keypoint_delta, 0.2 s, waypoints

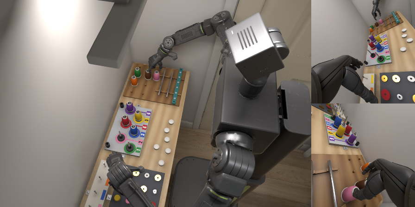R -1 1098 965, 0 100 0, -92 0 -40, 31, tips 12 9 105, 13 69 106, 5 37 62, -8 34 55, -18 33 50. L -143 1005 355, 0 100 0, 39 0 -92, 81, tips 13 10 103, 18 -89 104, 3 -89 105, -11 -90 102, -24 -88 86. Base. Camera 1201, 0 83 56, 100 0 0

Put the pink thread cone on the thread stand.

R507506522495500499503500503t500500500i500500500m500500500r500500500l500500500 L500500500 B500500500
